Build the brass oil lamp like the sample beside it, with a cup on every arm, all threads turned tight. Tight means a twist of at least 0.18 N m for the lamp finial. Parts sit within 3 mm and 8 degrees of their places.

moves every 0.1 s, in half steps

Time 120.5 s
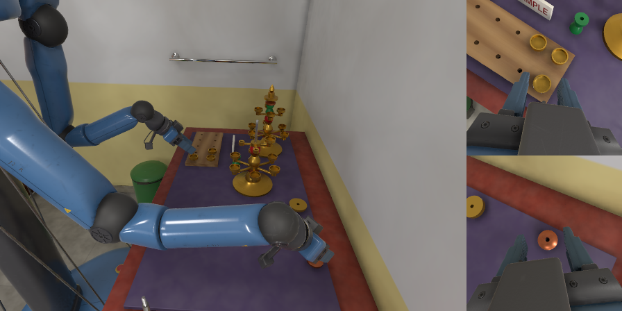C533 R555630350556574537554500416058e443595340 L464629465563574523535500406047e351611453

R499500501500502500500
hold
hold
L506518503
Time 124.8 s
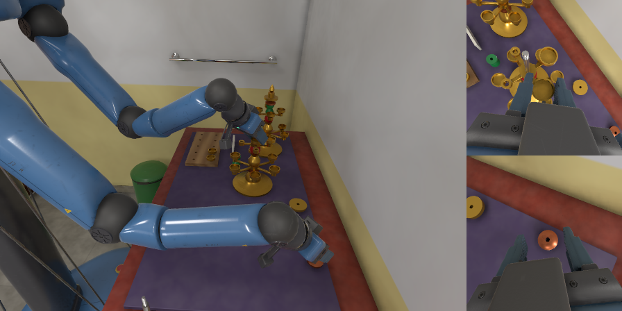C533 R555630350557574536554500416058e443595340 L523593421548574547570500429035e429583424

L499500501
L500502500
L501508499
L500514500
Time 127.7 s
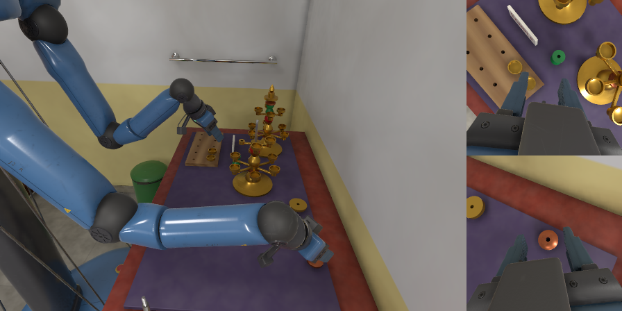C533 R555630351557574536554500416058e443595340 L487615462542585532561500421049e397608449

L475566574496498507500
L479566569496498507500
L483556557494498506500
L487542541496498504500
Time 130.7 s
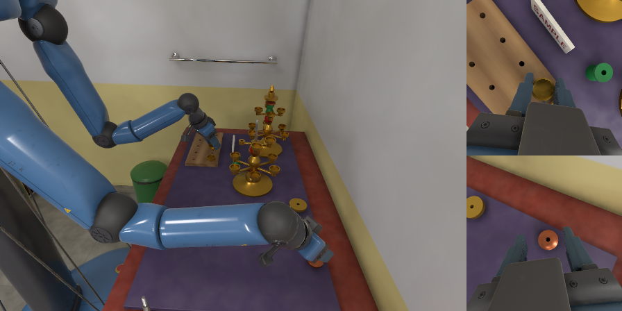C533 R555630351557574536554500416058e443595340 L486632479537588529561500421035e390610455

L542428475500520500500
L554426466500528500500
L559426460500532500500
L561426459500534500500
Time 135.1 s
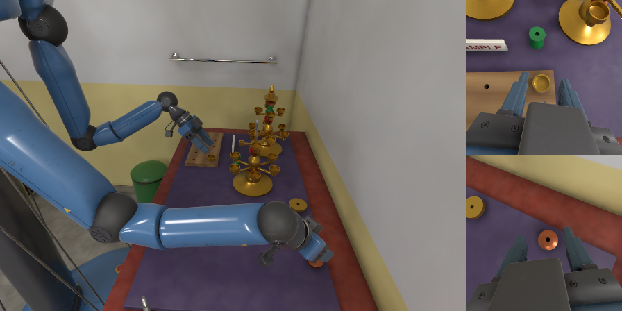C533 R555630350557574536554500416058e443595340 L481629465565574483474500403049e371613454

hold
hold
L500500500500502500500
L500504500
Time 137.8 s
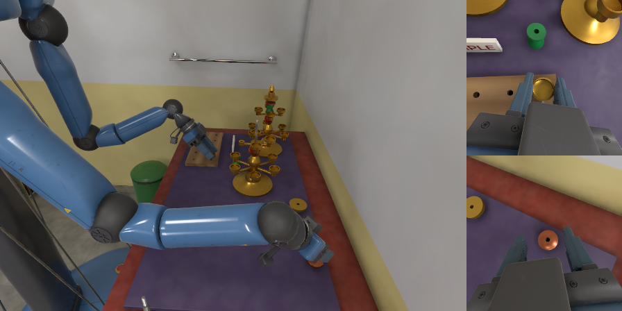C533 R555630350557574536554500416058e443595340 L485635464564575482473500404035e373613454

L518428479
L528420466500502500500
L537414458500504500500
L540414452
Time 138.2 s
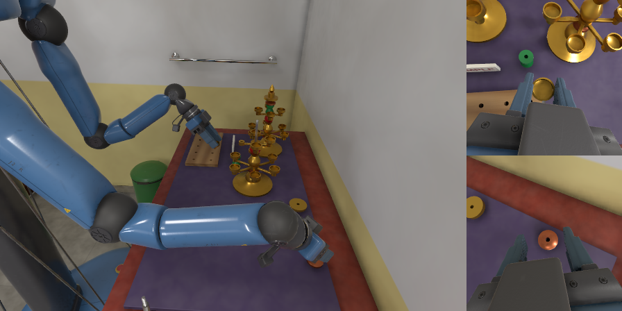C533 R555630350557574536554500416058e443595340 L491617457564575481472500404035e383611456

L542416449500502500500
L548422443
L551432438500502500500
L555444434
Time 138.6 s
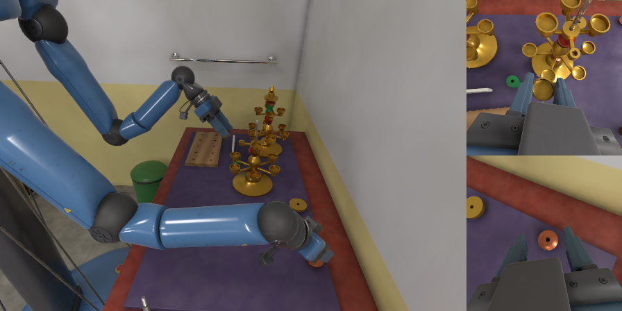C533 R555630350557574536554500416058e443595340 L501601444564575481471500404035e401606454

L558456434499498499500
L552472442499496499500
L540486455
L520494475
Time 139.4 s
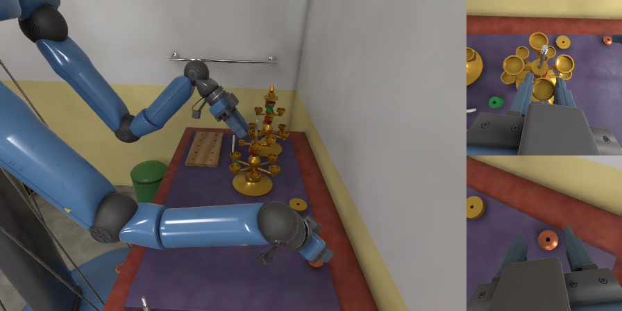C533 R555630351557574536554500416058e443595340 L513594431564574481472500404035e413600448

L499514501
L499518501
L497516500
L497512500
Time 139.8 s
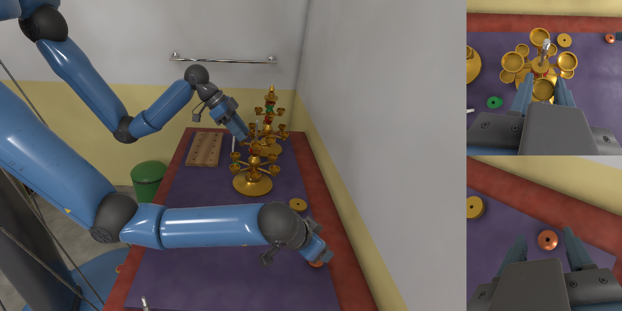C533 R555630350557574536554500416058e443595340 L513597431564574481472500404035e411601448

L500508500500498500512
L500504500
L500502500
hold
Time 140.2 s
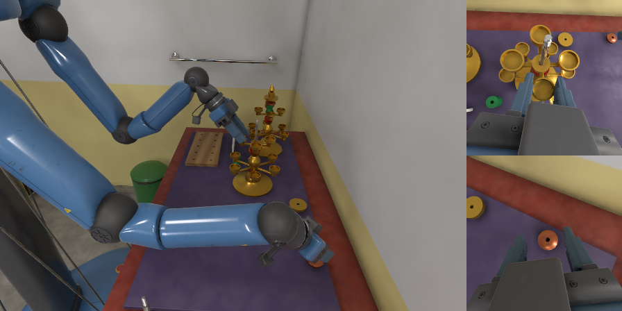C533 R555630350557574536554500416058e443595340 L513599431564574482473500404035e410602448

hold
hold
hold
hold
hold
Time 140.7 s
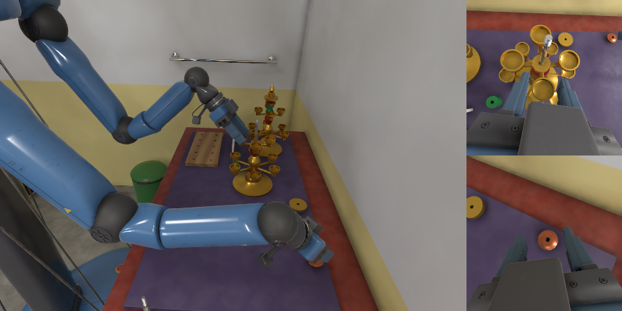C533 R555630350557574536554500416058e443595340 L513599431564574482473500404047e410602448

hold
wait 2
L484482504
L469470511500500500504
L460486528500498500500
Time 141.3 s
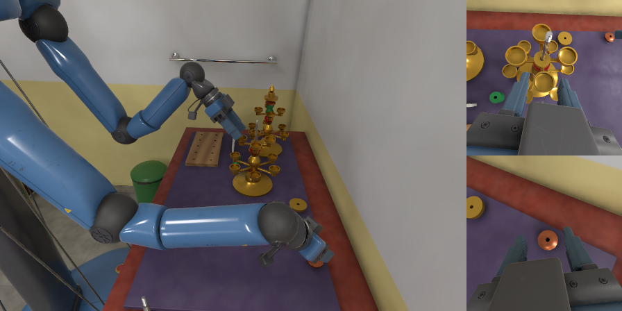C533 R555630350557574536554500416058e443595340 L508595433564574482473500404047e410602449

L459516547500492500500
L465544564500486500500
L472562571500482500500
L483572574501478499500
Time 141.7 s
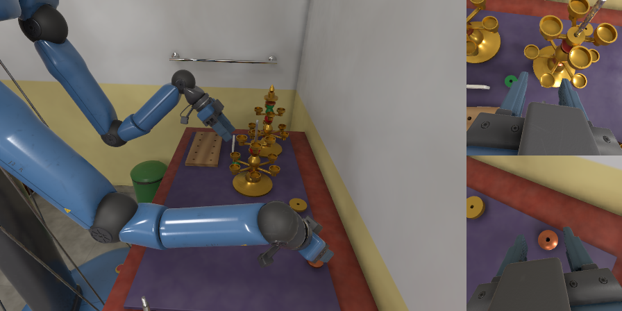C533 R555630351557574536554500416058e443595340 L501606447566574489485500401051e399607453

L496574572501478499500
L508576568500486500500
L520574562
L525558548500498500500
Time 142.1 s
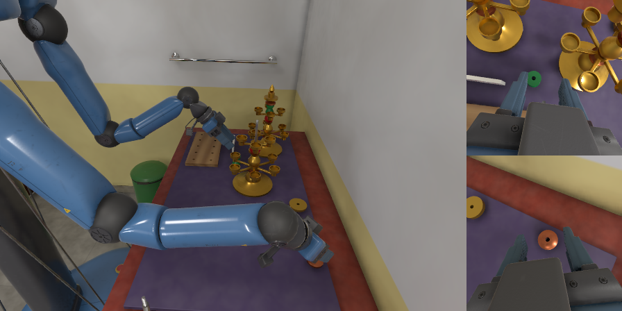C533 R555630350557574536554500416058e443595340 L504622461567574495493500400051e391609455

L524540533
L516520516500498500500
hold
hold
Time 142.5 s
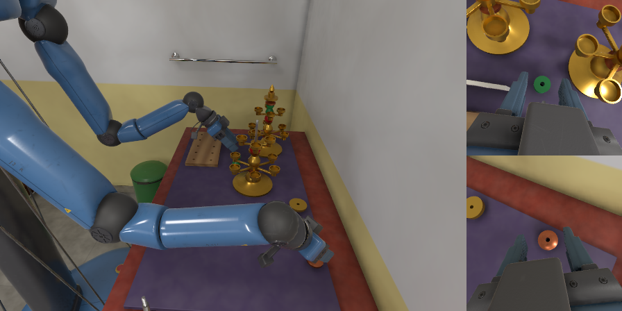C533 R555630350557574536554500416058e443595340 L507626464567574496494500400051e393609457

hold
L501514499
L507528499501500501500
L510538499
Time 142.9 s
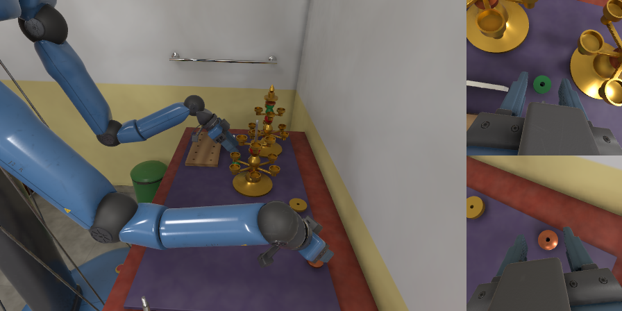C533 R555630350557574536554500416058e443595340 L508630464566575496494500400051e393609456

L511542497
L510538499
L507528499
L504518499
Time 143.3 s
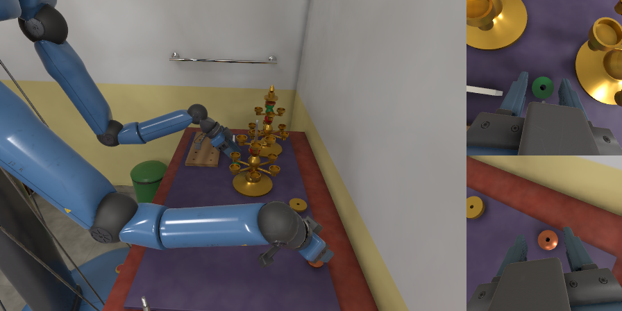C533 R555630350557574536554500416058e443595340 L510638464566575496494500400051e393609456

L503510500501500499460
L501506501501500499460
L500502500500500500460
hold
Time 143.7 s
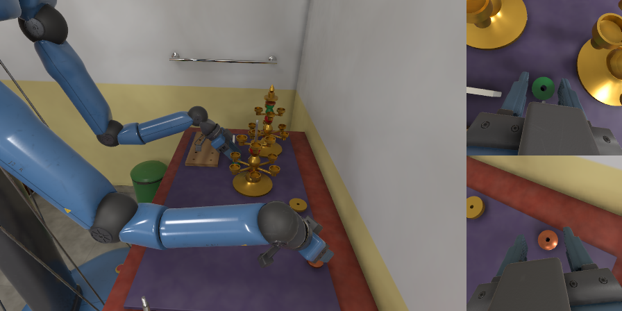C533 R555630350557574536554500416058e443595340 L510639464567574497494501400041e393609456

L500498500500500500460
L500500500500500500466
hold
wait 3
L499476499
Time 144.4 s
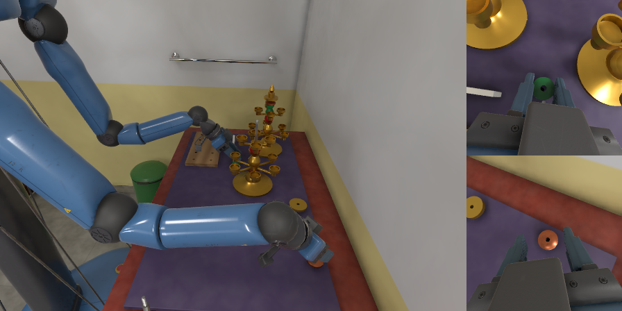C533 R555630350557574536554500416058e443595340 L510639464567574497494501400033e393609456

L500450497
L503432492
L504422484
L508408477500502500500
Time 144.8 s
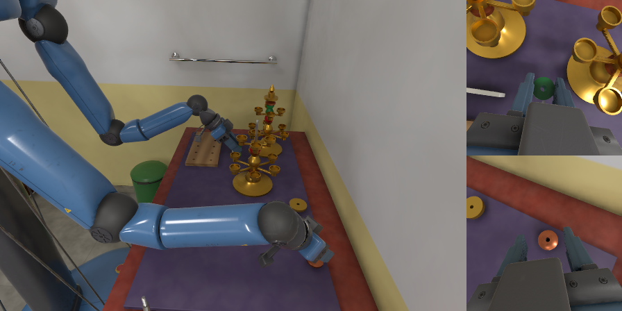C533 R555630350557574536554500416058e443595340 L511626462567574497494501400033e396608456

L511400472
L511396469500504500500
L510396467
L511396466
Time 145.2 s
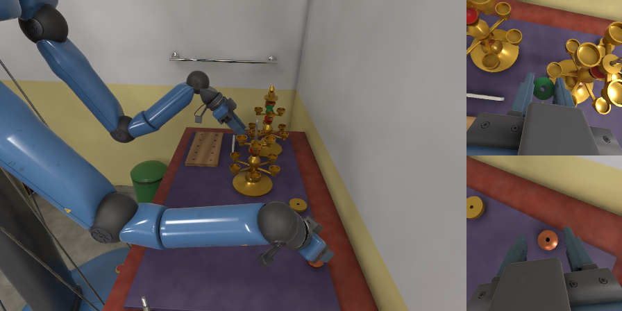C533 R555630350557574536554500416058e443595340 L513603455566575495492501400033e407604455

L514400463500502500500
L518404456500504500500
L523410446
L528422435499498499500
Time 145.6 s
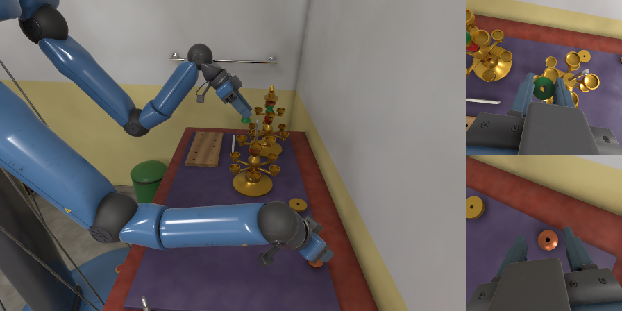C533 R555630351557574536554500416058e443595340 L517582446566575494490501400033e422595451

L531436426499496499500
L528458432500496500500
L523478446500496500500
L511490472
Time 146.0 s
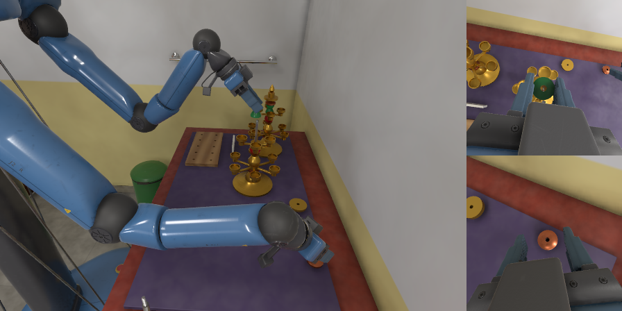C533 R555630350557574536554500416058e443595340 L523573431566575496494501400033e430587443

L503498494
hold
L499498501
hold
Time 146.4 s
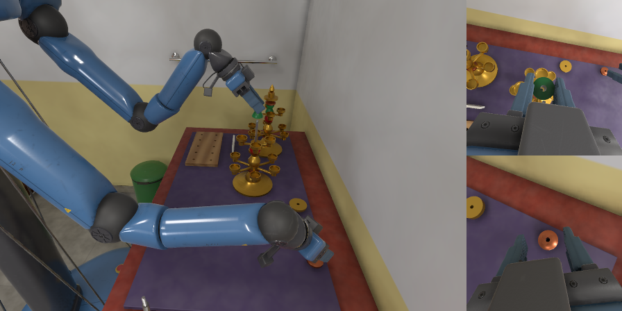C533 R555630351557574536554500416058e443595340 L524573430566575496494500400033e430586442

hold
hold
L499498499
hold
hold
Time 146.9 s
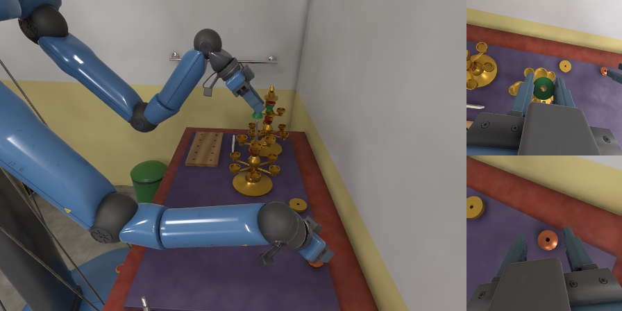C533 R555630350557574536554500416058e443595340 L524572430566575496494500400033e430586442

R501512501 L499504501
R506528503 L500512503
R508538506 L500516503
R510540507 L499520501
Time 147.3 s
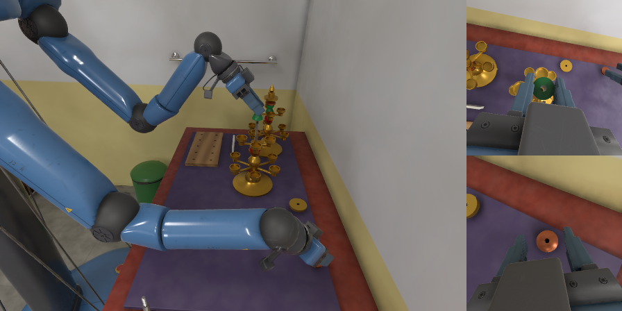C533 R556636351557574536554500416058e444594340 L524575430567575496494500400033e429588442

R508536506 L500528500
R507528504 L500536500
R504518501 L497552500
R501510501497498500460 L497564500
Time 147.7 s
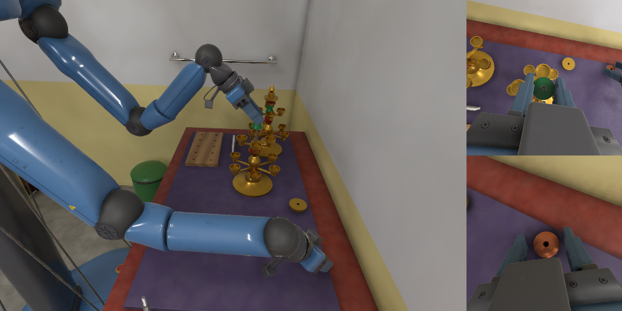C533 R558642352557574536554500416058e445593341 L524584430566575496494500400033e425592443

R500504500497498500460 L497558500
R499502501500500500460 L499544499
R499500501500502500460 L500526500
R499500501500500500460 L500512500500500500511
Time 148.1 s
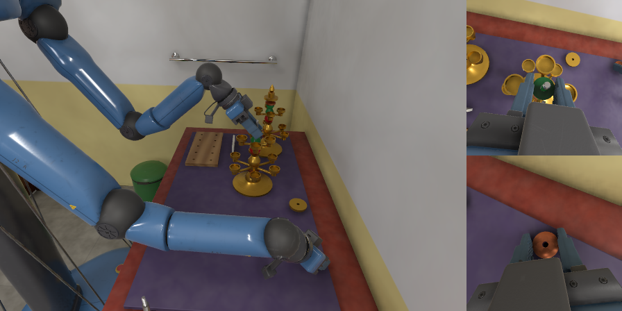C533 R558643352557574535554499416040e445593341 L524594430567575496494500400033e420595444

hold
L497500500
hold
hold
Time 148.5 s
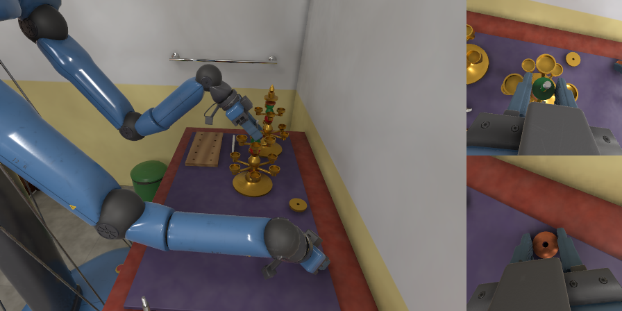C533 R558643352556574536554499416040e446593341 L524595430567575496494500400044e420596444

R500500500 L500500500
hold
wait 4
L500500503
hold
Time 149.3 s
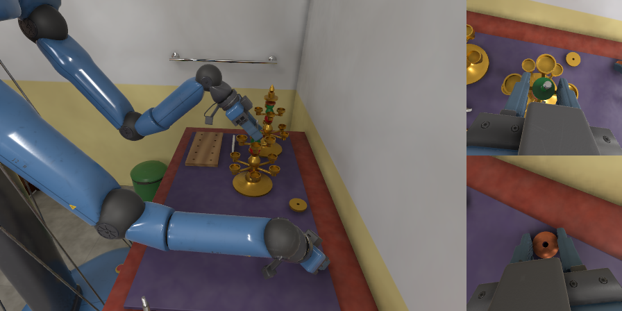C533 R558643352556574536554499416040e446593341 L524595431567575496494500400044e420596444

hold
hold
R499478501 L484484499
R497454506 L467470501
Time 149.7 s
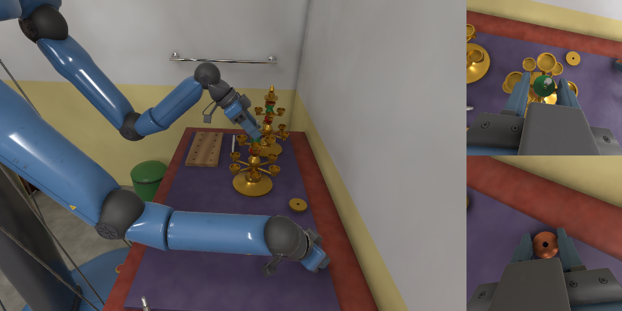C533 R558640352556574536554499416040e445593341 L522593431567575496494500400044e419596444

R492438523 L450474510501506499500
R483434540 L438492517500512500500
R476430558 L431518524500522500500
R472428571 L429540531500532500500
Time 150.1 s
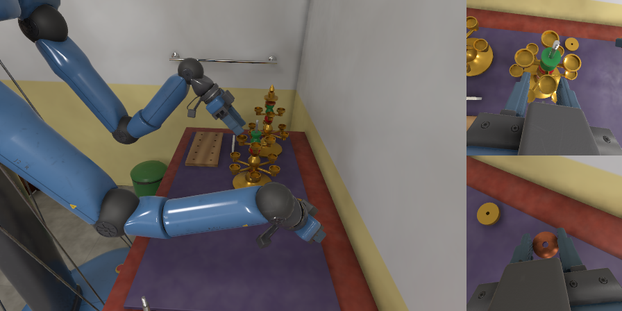C533 R554626362556574536554499416040e442595344 L508594435566574488481501402044e411601447

R470432578 L435554534499534501500
R470434578 L446558534497532500500
R470436578 L458550528499528499500
R472434576 L469536520500520500500
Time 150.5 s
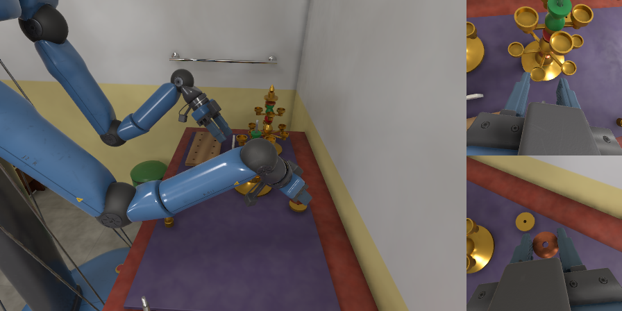C533 R547611380557574535554499416040e440597351 L497605442562574472459500409044e397608454

R470432575 L484518510500510500500
R469434576 L494506503500504500500
R470434578
R470434578
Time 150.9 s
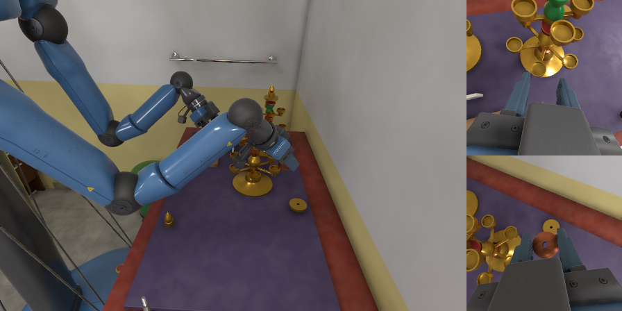C533 R541596397557574536554499416040e441596359 L496607442561574471456500410044e394609455

R469434576
R469434576
R469434579
R466438579
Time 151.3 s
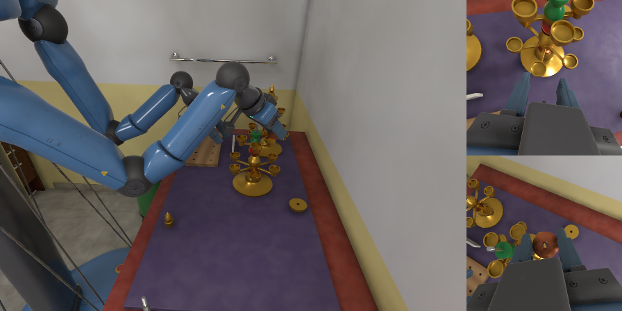C533 R534582414557574536554499416040e444591369 L496607442561574471456500410044e395609455

R462448581
R459458581
R460480565
R466500545
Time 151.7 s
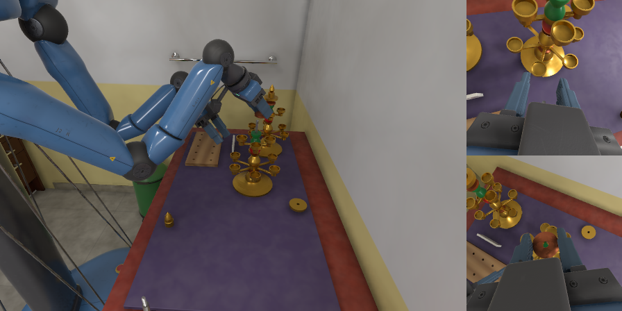C533 R525576430556574536554499416040e444588379 L496607443561574471456500410044e395609455

R480506523
R494502506
hold
hold
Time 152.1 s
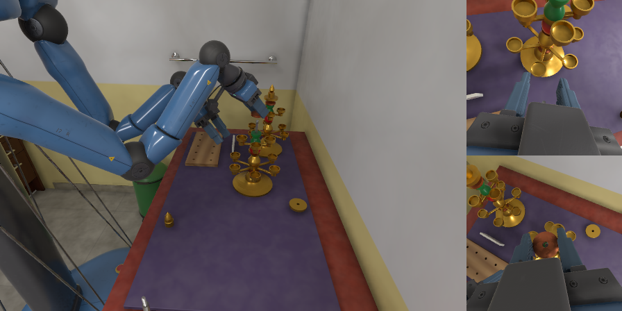C533 R524576432556574536554499416040e442588380 L496606442561574471456500410044e395609455

hold
hold
R499506501
R499512501
R500518500
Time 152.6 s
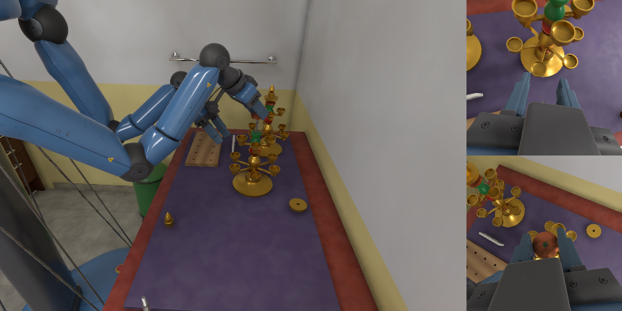C533 R524578432556574536554499416040e441589380 L496606442561574471456500410044e395609455

R500520500
R500526500
R499534499
R499538499
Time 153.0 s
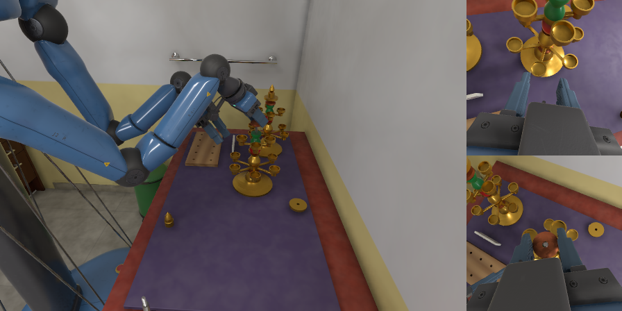C533 R524585432556574536554499416040e439592378 L496606442561574471456500410044e395609455

R497538500
R499526501
R500512500500500500512
R500504500
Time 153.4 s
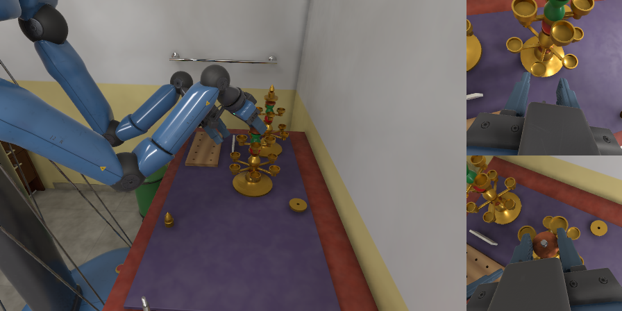C533 R524590432556574536554499416040e436594377 L496606442561574471456500410044e395609455

hold
hold
hold
hold
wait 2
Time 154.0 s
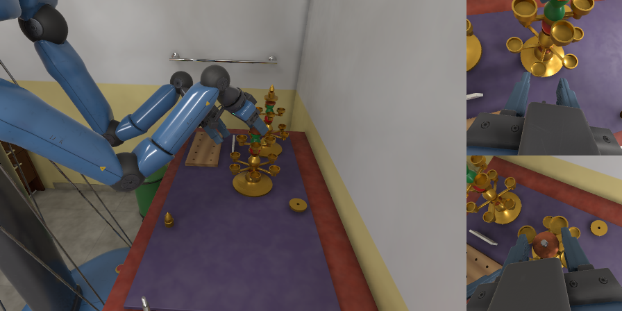C533 R524590432556574536554499416052e436594377 L496606442561574471456500410044e395609455

R487484493
R476470482500500500520
R479472462500502500500
R487484442500504500500
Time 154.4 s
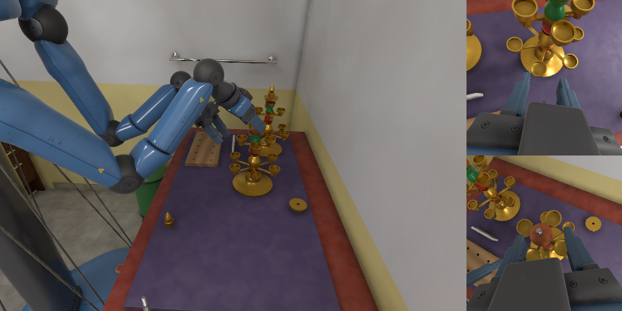C533 R520585426557574535553499415068e436595375 L496606443561574471456500410044e395609455

R501502422501506501500
R514518409501508501500
R524532411500510500500
R534542421500510500500
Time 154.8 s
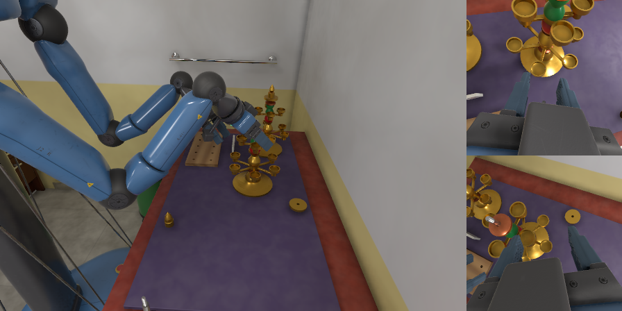C533 R523589409558574533549500413072e434599367 L496606442561574471456500410044e395609455

R544554436500508500500
R551564452500506500500
R555572470
R559574483
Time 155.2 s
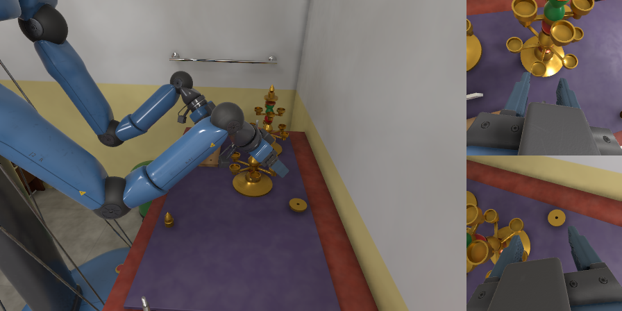C533 R535605398559575530545501411072e433600361 L496606442561574471456500410044e395609455

R559574497
R561576507
R559574511
R557570511
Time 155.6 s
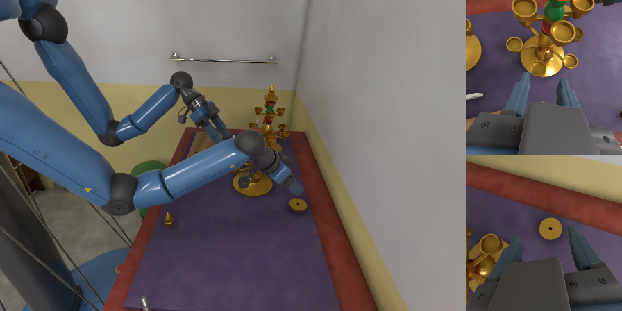C533 R548622399559575530545501411072e438598360 L496606442561574471456500410044e395609455

R547558510
R534540509
R517520506
hold
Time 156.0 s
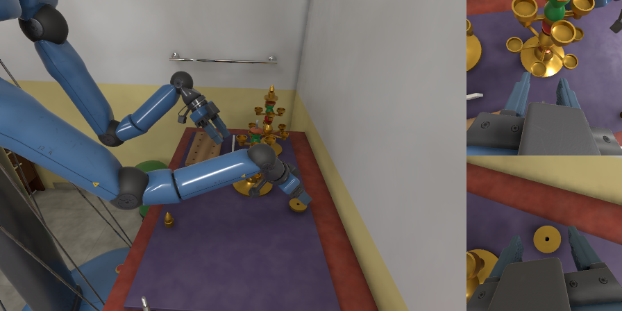C533 R555630400559575530545500411072e443594362 L496607442561574471456500410044e395609455

hold
hold
R504512501
R510528504499502499500
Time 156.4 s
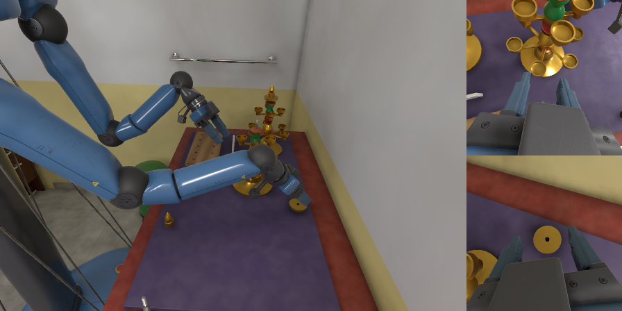C533 R555632400560574530545500411072e443594362 L496606442561574471456500410044e395609455

R511538506
R510540507
R510538504
R507530504
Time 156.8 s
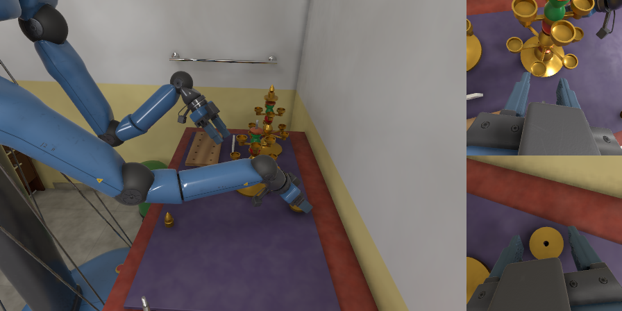C533 R558640401560574529544500410072e445592363 L496606442561574471456500410044e395609455

R504518501
R501510501500500500460
R500504500500500500460
R500502500500500500460
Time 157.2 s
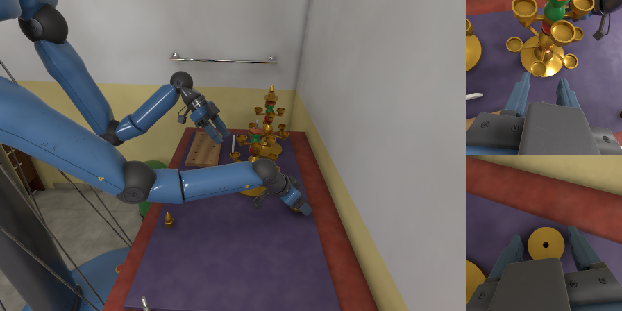C533 R558643402560574529544500410071e446591363 L496606442561574471456500410044e395609455

hold
R500500500500500500460
R500500500500500500490
R500500500500500500490
R500500500500500500490
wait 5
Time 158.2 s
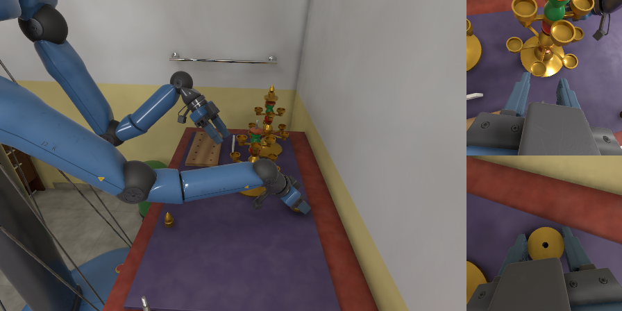C533 R558643401560574529544500410055e446591363 L496606442561574471456500410044e395609455

R499478501
R497454503
R493434507
R484428513
